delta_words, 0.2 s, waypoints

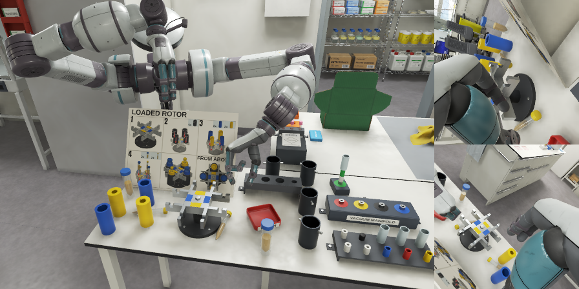R -168 325 958, 0 100 0, 18 0 -98, 119, tips 21 -14 152, 30 130 154, 6 130 155. L 61 573 774, -7 83 -56, 99 -1 -14, 19, tips 21 -31 154, 23 -85 154, 9 -55 93. Base. Camera 698, -1 50 87, 100 3 0

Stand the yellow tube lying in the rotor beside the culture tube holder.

R right 0 tipaway 0 L left 19 down 43 near 21 tipnear 4 cw 11 tipleft 1 close 1t501500500i500500500 B500500500
